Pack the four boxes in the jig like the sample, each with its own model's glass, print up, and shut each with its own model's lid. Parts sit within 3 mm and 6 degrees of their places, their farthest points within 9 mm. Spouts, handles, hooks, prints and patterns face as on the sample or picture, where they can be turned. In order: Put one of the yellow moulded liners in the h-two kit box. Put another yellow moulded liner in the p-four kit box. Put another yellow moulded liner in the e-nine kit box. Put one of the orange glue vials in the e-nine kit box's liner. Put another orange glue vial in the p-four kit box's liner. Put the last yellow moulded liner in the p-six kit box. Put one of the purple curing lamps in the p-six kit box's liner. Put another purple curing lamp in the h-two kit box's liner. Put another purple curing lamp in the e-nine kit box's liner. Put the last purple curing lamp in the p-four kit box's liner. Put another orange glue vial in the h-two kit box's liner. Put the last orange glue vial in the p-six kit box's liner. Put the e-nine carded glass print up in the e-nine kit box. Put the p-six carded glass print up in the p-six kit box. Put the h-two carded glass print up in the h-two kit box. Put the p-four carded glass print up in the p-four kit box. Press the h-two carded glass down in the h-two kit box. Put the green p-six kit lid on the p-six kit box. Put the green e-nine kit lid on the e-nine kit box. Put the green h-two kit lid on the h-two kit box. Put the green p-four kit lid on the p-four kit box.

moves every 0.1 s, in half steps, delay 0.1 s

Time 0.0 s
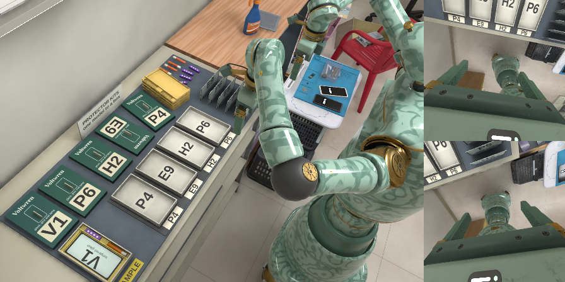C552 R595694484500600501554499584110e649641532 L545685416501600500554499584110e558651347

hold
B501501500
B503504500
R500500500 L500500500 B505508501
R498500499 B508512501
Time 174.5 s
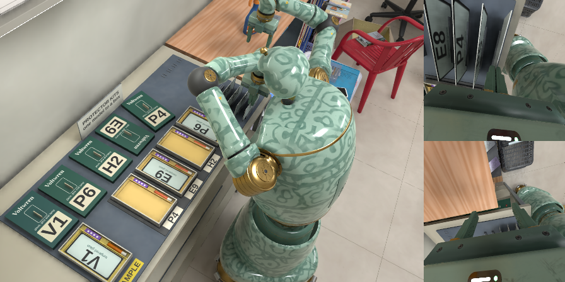C552 R574734565500600500587500451075e640707569 L566751496498600501587502451000e513685449

L498414499
L491410489500494500500
L478422476497484497500
L469446466497478495500
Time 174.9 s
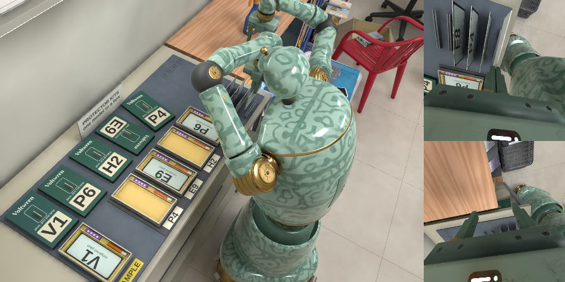C552 R574734565500600500587500451075e640707569 L565733495499600501589502454000e515676444

L466472463500476494500
L464488465500474494500
L466496466498468493500
L464498465496466492500
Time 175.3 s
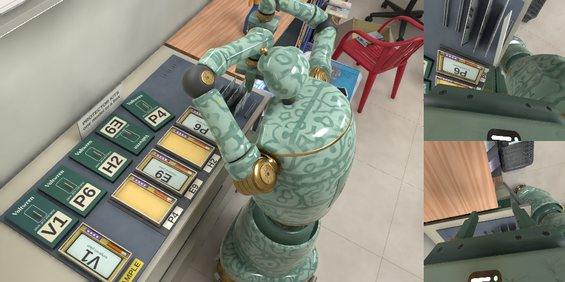C552 R574734565500600500587500451075e640707569 L557728487503600500596497472000e509671433

L460498458499464492500
L456500455499464492500
L455500454499464492500
L454504456499466492500
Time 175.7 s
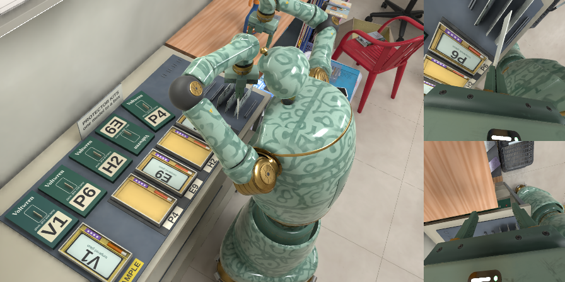C552 R574734565500600500587500451075e640707569 L548728479510599501600490499000e501669421

L452506454499466492500
L454510456499466492500
L458512460501466493500
L460514461504464493500
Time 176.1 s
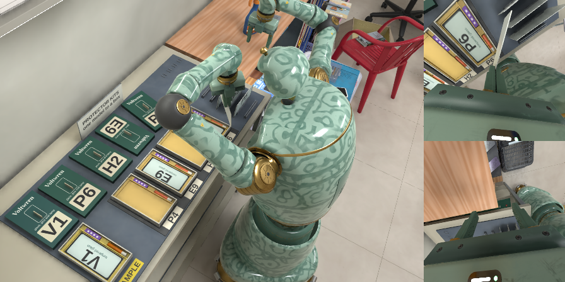C552 R574734565500600500587500451075e640707569 L537730469516599505595483525000e494671405

L457518461505464494500
L454522459505466494500
L454522459505466494500
L454522459505464494500
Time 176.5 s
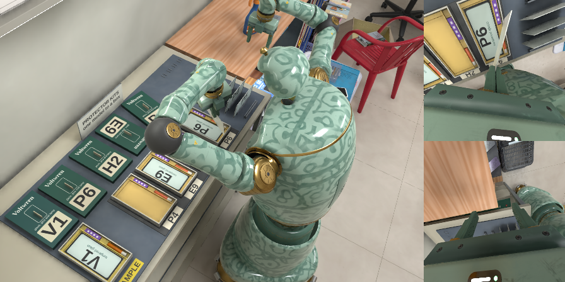C552 R574734565500600500587500451075e640707569 L528734460519597514584477549000e489676389

L454522459504464493500
L454522459504464493500
L452522457505464494500
L455522460504466495500
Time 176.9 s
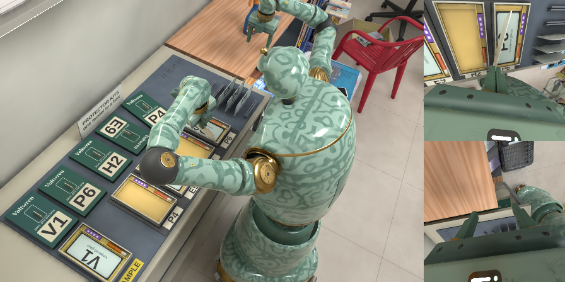C552 R574734565500600500587500451075e640707569 L517739451519596523566470569000e488683371

L460520464504470495500
L468514473503476497500
L479510482501484498500
L488504490501492498500
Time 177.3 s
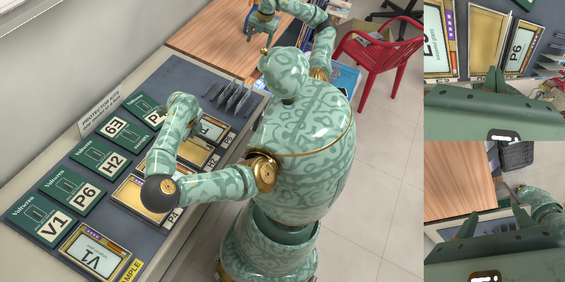C552 R574734565500600500587500451075e640707569 L509743444517594529549466581000e490691357

hold
hold
hold
hold
hold
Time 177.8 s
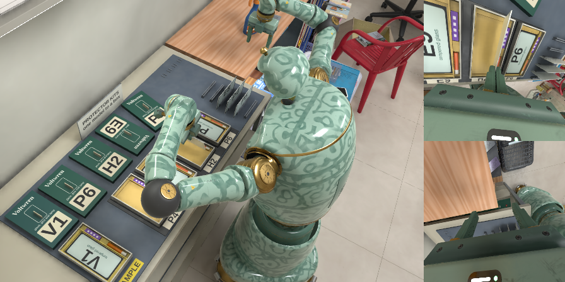C552 R574734565500600500587500451075e640707569 L508744444517594530547465581000e490693355

L501500498500498500500
hold
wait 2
L506506502498500499500
L510514506497500497500
